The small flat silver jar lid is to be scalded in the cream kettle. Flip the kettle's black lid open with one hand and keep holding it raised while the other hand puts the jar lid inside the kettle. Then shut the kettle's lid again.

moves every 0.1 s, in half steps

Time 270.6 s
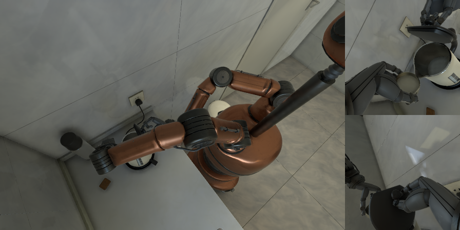C562 R474683327425496434444451567004t512528605i513552606m506537561r492533555e564659388 L445685301498599487537489408039t513496606i513425606m505462552r492464547e521611299

L504500503
L511502512
L523506527503500501500
L534514541
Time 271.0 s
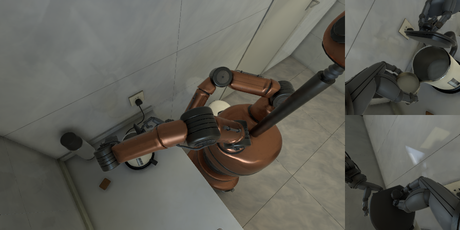C562 R474683327425496434444451567004t512528605i513552606m506537561r492533555e564659388 L448686305498599488537490408039t513496606i513425606m505462552r492464547e523609299

L544524547505500502500
L545536544
L542544539
L534548527
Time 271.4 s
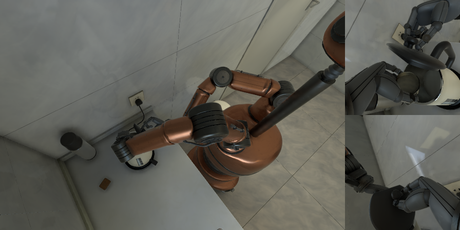C562 R474683327425496434444451567004t512528605i513552606m506537561r492533555e564659388 L457695315497599490537492407039t513496606i513425606m505462552r492464547e527605300

L523548515
L512542505
L505538502
L504536503
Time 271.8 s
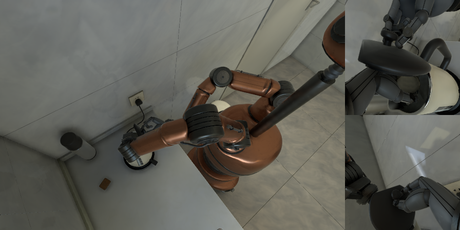C562 R474683327425496434444451567004t512528605i513552606m506537561r492533555e564659388 L460705316498599490537492408039t513496606i513425606m505462552r492464547e525607300

L503534501
L503534501
L504534503
L504534503
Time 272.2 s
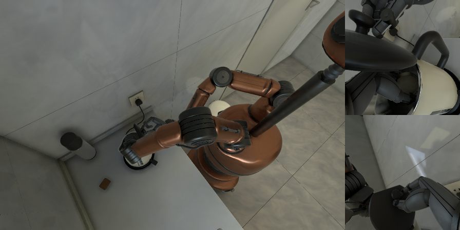C562 R474683327425496434444451567004t512528605i513552606m506537561r492533555e564659388 L460712317498599490537492407039t513496606i513425606m505462552r492464547e521610300

L503534501501500502500
L503534501
L503530501
L503518501
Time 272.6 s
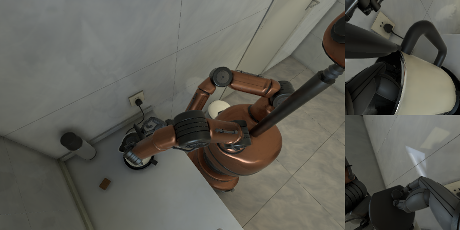C562 R474683327425496434444451567004t512528605i513552606m506537561r492533555e564659388 L461720317497600491537492407039t513496606i513425606m505462552r492464547e518613299

hold
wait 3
Lt500491500i501508500
Lt500497500i500503500
Lt500501500i500499500
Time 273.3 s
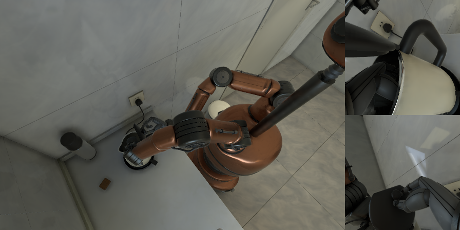C562 R474683327425496434444451567004t512528605i513552606m506537561r492533555e564659388 L461720317497600491537492407040t512496605i513425606m505462552r492464547e517614299

Lt500503500i500497500
hold
hold
Lt500503500i499498500m500501503r500501503
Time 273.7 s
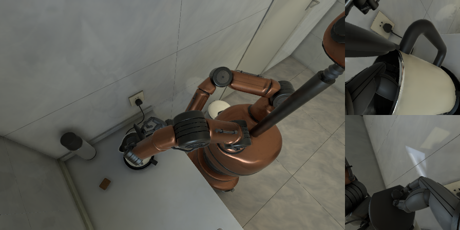C562 R474683327425496434444451567004t512528605i513552606m506537561r492533555e564659388 L461720317497600491537492407044t512499605i513422606m505462552r492464547e517614299

Lt500504500i499496500m500501506r500501504
Lt500504499m500501507r500500505
Lt500503499i500497499m500501506r500501505
Lm500500504r500501504
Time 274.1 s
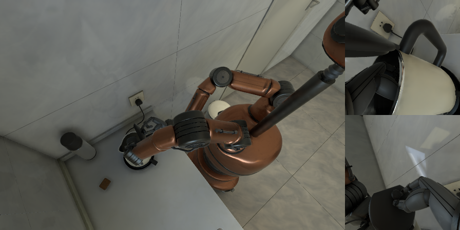C562 R474683327425496434444451567004t512528605i513552606m506537561r492533555e564659388 L461720317497600491537492407050t512503605i512418606m505464559r492465552e517614299

Lt500502500m500500503r500501503
Lr500500502
L500496500t500496500i500500499
L500480500t500496500i500499499r500500501
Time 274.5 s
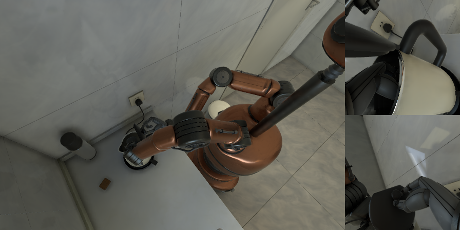C562 R474683327425496434444451567004t512528605i513552606m506537561r492533555e564659388 L461720317497600491537492407049t512504605i513421607m505464562r492466555e518614299

L499464498i500499499
L499454498t500498499i500497498
L496448497i500497498
L496446497t500499500
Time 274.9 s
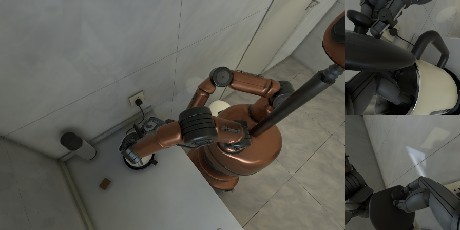C562 R474683327425496434444451567004t512528605i513552606m506537561r492533555e564659388 L460710316497600491537493407044t512500604i513423607m505464562r492466555e522609300

L496446497t500497500i500496499
L496440497t500492501i500501500m500500499r500500499
L495434494t500501500i500497498m500499500r500501500
L488428477i500496498r500501500
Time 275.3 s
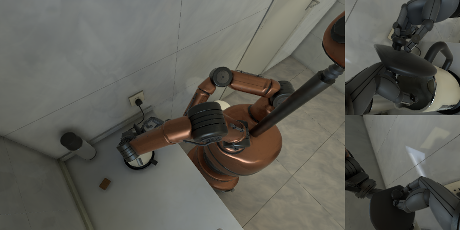C562 R474683327425496434444451567004t512528605i513552606m506537561r492533555e564659388 L459697315497600491537493407038t513495605i513425607m505464562r492466555e528604301

L481426458i500494498m500500501r500500501
R498498496507504501500 L478432439i500495498
R495498494513508500500 L479444428i500496498
R487496491512502494500 L483456419i500495499
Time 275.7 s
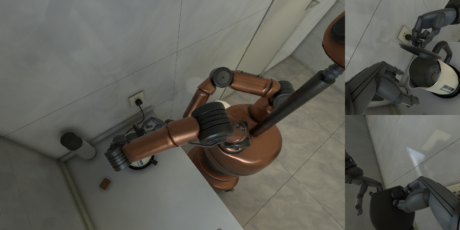C562 R474683327423499436446447566004t513528605i513552606m506537561r492533555e564658387 L455682303497600491537493407044t512500605i513423607m505464563r492466556e529604299

R481496489510492484500 L487464421t500494501i500498500m500500499r500500499
R478496489509490478500 L491474435t500488501i500504501m500500497r500500497
R478498489509490478500 L494482454t500485500i500511501
R478500487506490477500 L498490474m500500497
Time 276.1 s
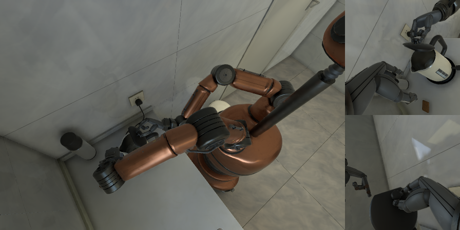C562 R469683324428515432435452558005t512528605i513553606m506537561r492533555e565653386 L452676289497600491537493407034t513491605i513426608m505463560r492466554e527606297

R478502489506490477500 L500496491t500493499i500507500m500500497r500500498
R480504488506492477500 Lt500513500i500491498m500500503r500500502
R480506488506492477500 Lt500515500i500490498
R480508488505492475500 Lr500500503
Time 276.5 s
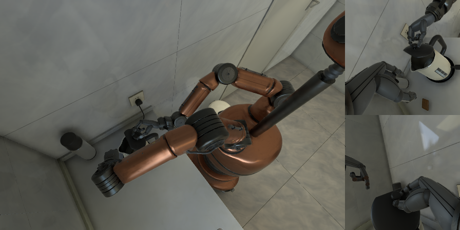C562 R465685321437531429423462551005t512527605i513553606m506537561r492533555e565649384 L452676288497600491537493407037t513494605i513425606m505464561r492466554e526607296

R482512491505494475500
R482514491503494476500
R484514490502494474500
R487516491504496473500
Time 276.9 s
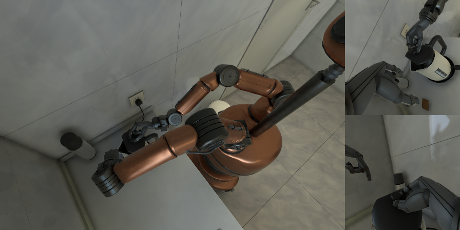C562 R461689319448544427415477547005t512527605i513552606m506537561r492533555e565646379 L452676288497600491537493407045t513500605i513421606m505463563r492466556e526607296

R487518491505496475500
R487520493503496476500
R490520494502498474500
R491520496502500477500
